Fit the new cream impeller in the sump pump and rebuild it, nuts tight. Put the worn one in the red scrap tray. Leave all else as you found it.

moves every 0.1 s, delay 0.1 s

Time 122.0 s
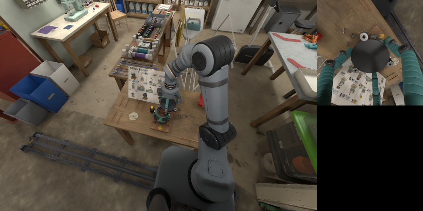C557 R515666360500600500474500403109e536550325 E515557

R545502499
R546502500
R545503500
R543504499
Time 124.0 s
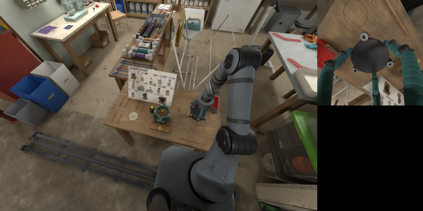C557 R573698359500600499474499403109e572568341 E515557

R515521500
R515521500
R515520499e514520502
R515520499e514520501
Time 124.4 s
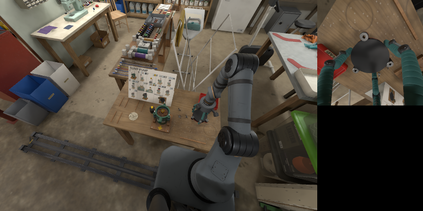C557 R580707359500600499474499403109e578576345 E515557

R515521499e513520505
R514521500e514520505
R511521501
R510519501
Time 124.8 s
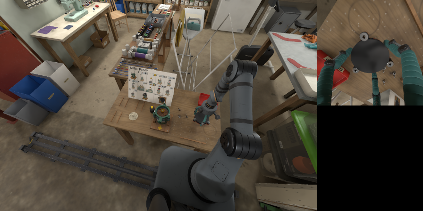C557 R586716359500600499474499403109e584585347 E515557

R507518500e508517500
R504515500
R501512500
R500509500
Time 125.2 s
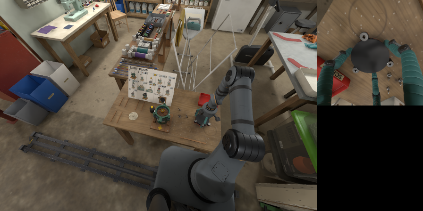C557 R589724359500600499474499403109e587592348 E515557

R500506500
R500503499
Re502502495
hold
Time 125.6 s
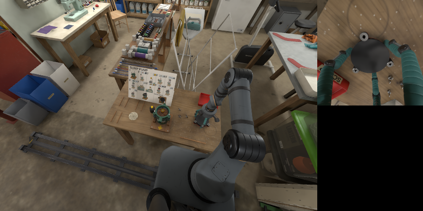C557 R589726359500600499474500403109e587595349 E515557

hold
hold
R500502500500500500515
hold
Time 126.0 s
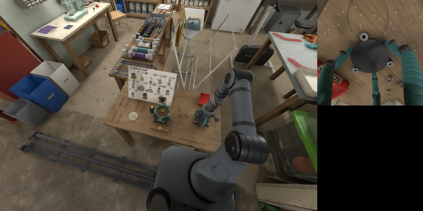C557 R589726359500600499474500403109e587595347 E515557

hold
hold
R500500500
hold
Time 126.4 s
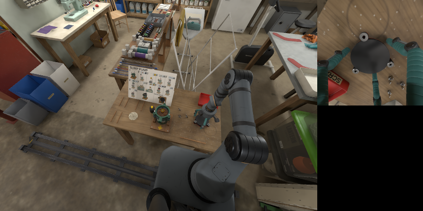C557 R589727359500600499474500403124e587595347 E515557

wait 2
R500496500
R500491500
R500483500
R499475500500501500500
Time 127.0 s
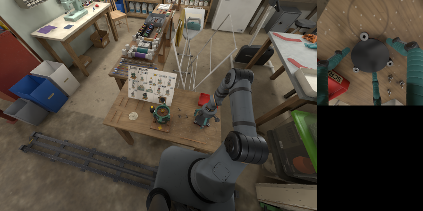C557 R589725359500600500474500403124e587594347 E515557

R495468500500507500500
R488464500500514500460
R478462500500525500460
R468460501500536500460
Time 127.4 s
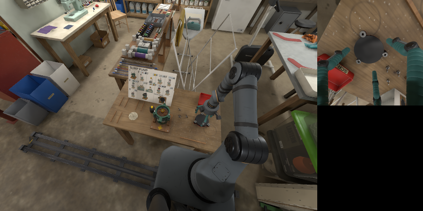C557 R587712359500600500464500407124e584581343 E515557

R459459501499547500460
R453458501499555500460
R450458500499558500460
R450457500499559500460
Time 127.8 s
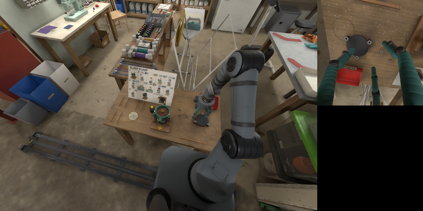C557 R571694359500600500415501448094e571566338 E515557

R451458500499558500460
R450459500500558500460
R448465500500558500500
R445471501499558500500
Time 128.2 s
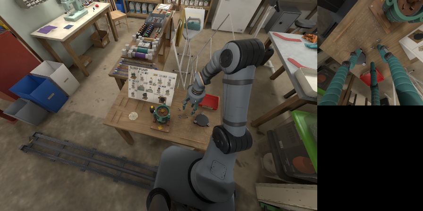C557 R550676359500600500405500531058e556552328 E515557

R442480501499558500500
R438487502500558499500
R440495501500554499500
R444500500500549500500
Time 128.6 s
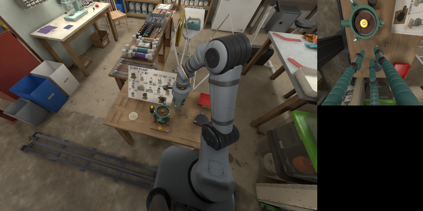C557 R526666360500600500462500592036e541548324 E515557

R456506500500540500500
R470510500501528500500
R484511500501515500500
R494509500
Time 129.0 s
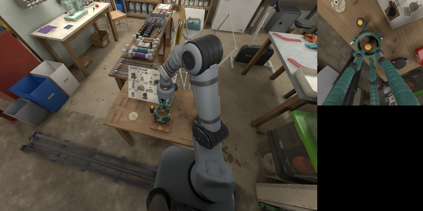C557 R507668360501600499520500598036e527551326 E515557

R499505501500501501500
hold
hold
hold
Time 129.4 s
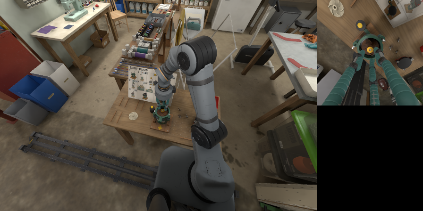C557 R505671360500600499525501597036e524552328 E515557

R500504499
R501510499501499500500
R501518500
R500522500
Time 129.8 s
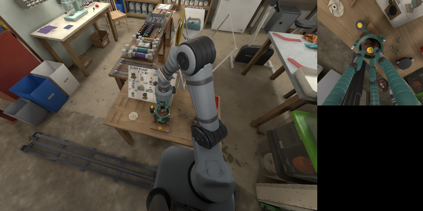C557 R505673360500600500524500597036e524553329 E515557

R500521500
R500516500500500500464
R500509500
hold
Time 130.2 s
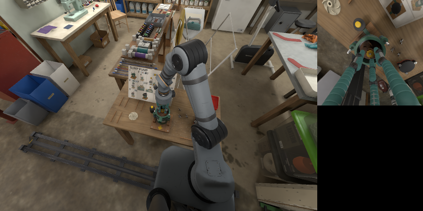C557 R505682360500600500524500597036e521557333 E515557

hold
hold
hold
hold
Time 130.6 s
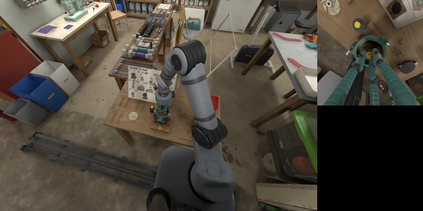C557 R505682360500600500524500597025e521558334 E515557

hold
hold
hold
R500499499500477500500
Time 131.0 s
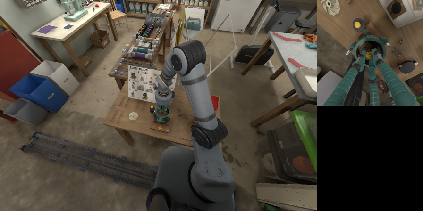C557 R505682360500600500524500597024e521558334 E515557

R500499500500454500500
R500499500499445500500
R500499500499446500500
R500499500499445500500
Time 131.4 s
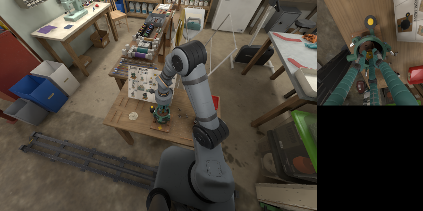C557 R505682360500600500471500596024e521558334 E515557

R500499500499445501500
R501499500499444501500
R501499500500445500500
R501499500500445500500
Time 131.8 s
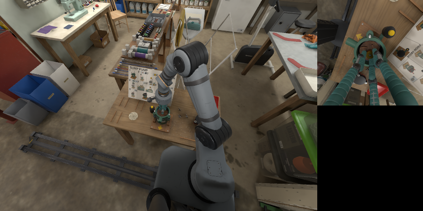C557 R505682360500600500410500544024e523559333 E515557

R501499500500445500500
R501499501500444500500
R501499501499444500500
R501499501499445500500
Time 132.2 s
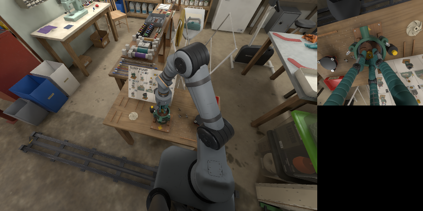C557 R505682360500600500407500464024e524559333 E515557

R501499501499445501500
R500499501500444501500
R500499501500445500500
R500499501500445500500
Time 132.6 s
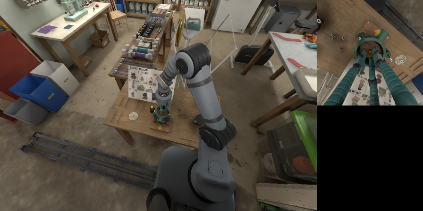C557 R505682360500600500463500407024e525560333 E515557

R500500501500445500500
R500500501500445500500
R500500501500444501500
R500499501500445501500
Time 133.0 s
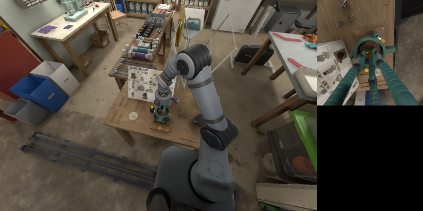C557 R505682360500600500542500409024e525561332 E515557

R500499501500445500500
R500499501500444500500
R500499501500448500512
R500500501500467500500
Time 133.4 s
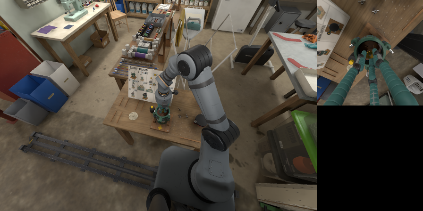C557 R505682360500600500595500469024e526561332 E515557

R500500500
hold
R500500499500504500500
R500500500500524500500
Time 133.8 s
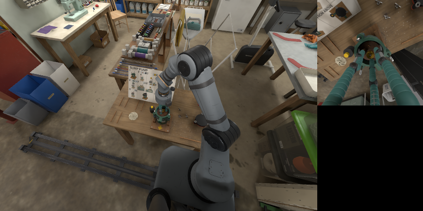C557 R505682360500600500600500498036e526561332 E515557

R500500500500546500500
R500500500500557500500
R500500500500558500500
R500500500500558500500
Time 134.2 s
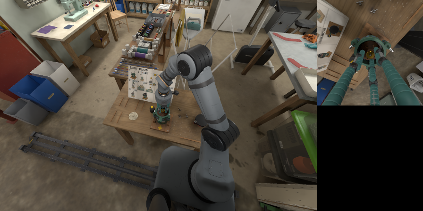C557 R505682360500600500583500445036e526561332 E515557

R500500500500559499500
R500500500500559499500
R500500500500558500500
R500500500501558500500
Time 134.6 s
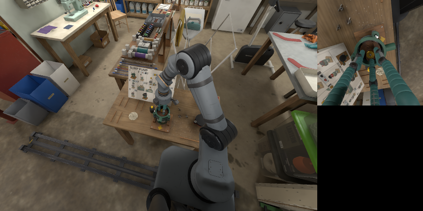C557 R505682360500600500511500401036e525560333 E515557

R500500499500559499500
R500500499500558500500
R500500500501558500500e503500499
R500500500500559500500
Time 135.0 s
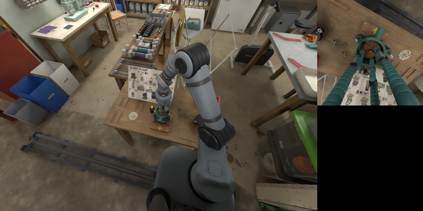C557 R505682360500600500431500427036e524559333 E515557

R501500500500558500500
R500500500500558500500
R499500500500559499500
R499500500500559499500
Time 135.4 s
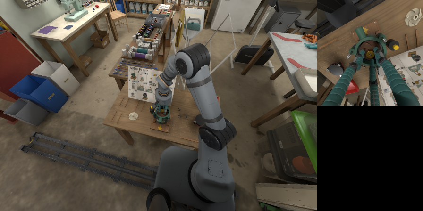C557 R505683360500600500400500506036e524560333 E515557

R500500500501558500500
R500500500501558500500
R500499500500558499500
R500499500500559499500
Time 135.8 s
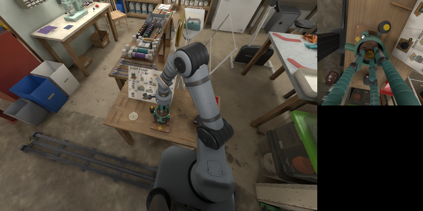C557 R505683360500600500440500580036e523560334 E515557

R500500500501559499500
R500500500501558500500
R500500500500555500464
R500500500500535500500
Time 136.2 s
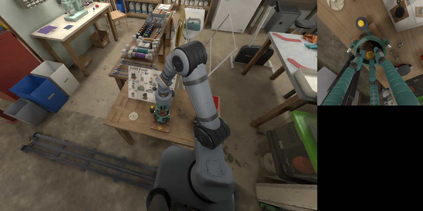C557 R505683360500600500523500597036e522559334 E515557

hold
R500500500
hold
hold
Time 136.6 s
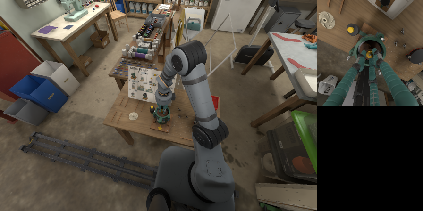C557 R505683360500600500552500585025e521558334 E515557

hold
hold
hold
hold
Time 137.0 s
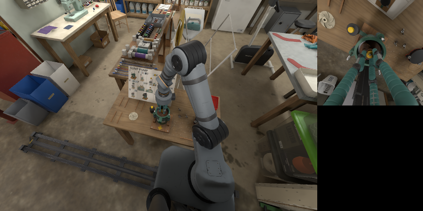C557 R505683360500600500552500586024e521558334 E515557

R500500500500476500500
R500500500500452500500
R500500500500442500500
R500500500500442500500
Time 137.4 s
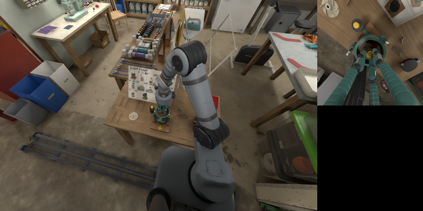C557 R505683360500600500519500598024e522559334 E515557

R500500500500441500500
R500500500500442500500
R500500500499441500500
R500500500499442500500
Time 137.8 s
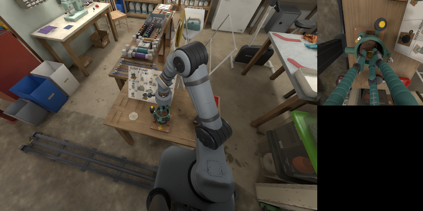C557 R505683360500600500437500578024e523559333 E515557

R500500500499441500500
R500500500499441500500
R500500500499442500500
R500500500499441500500
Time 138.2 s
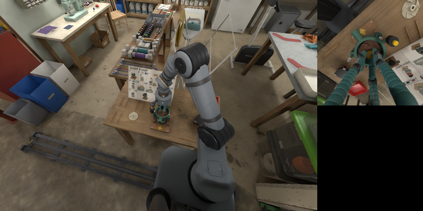C557 R505683360500600501400500502024e523560333 E515557

R500500499499441500500
R500500499499441500500
R500500499499441500500
R500500499499442500500
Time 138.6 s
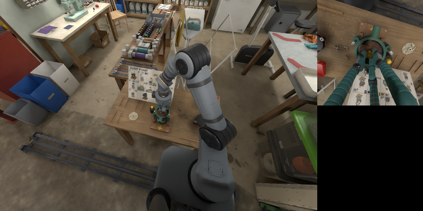C557 R505683360500600501434501425024e524560332 E515557

R500500499499442500500
R501500499499441500500
R501500499499441500500
R501500500499441500500
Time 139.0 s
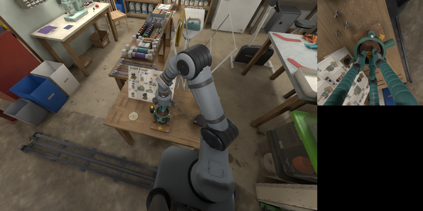C557 R505683360500600501515501401024e525561332 E515557

R501500500499441499500
R501500500499442499500
R501500500500442500500
R501500500500445500512
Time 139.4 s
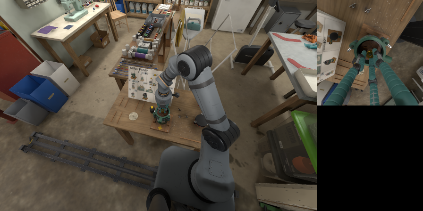C557 R505683360500600500585500447024e526561332 E515557

R501500500500465500500
R501500500500487500500
hold
R499500500500504500500
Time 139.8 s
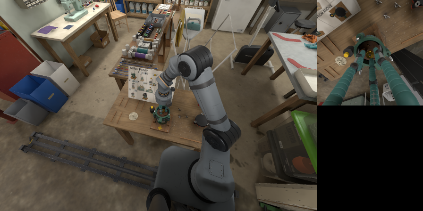C557 R505683359500600500600500498037e526561332 E515557

R499500501500525500500
R500500501500546500500
R500500500500556500500
R500500500500558499500
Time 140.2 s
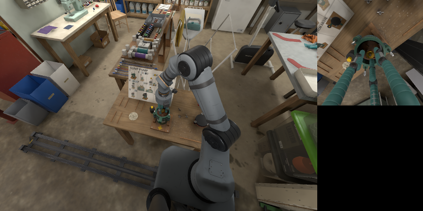C557 R505683360500600500593500464036e526561332 E515557

R500500500500559499500
R500500500500559500500
R500500500501559500500
R500500500501559499500
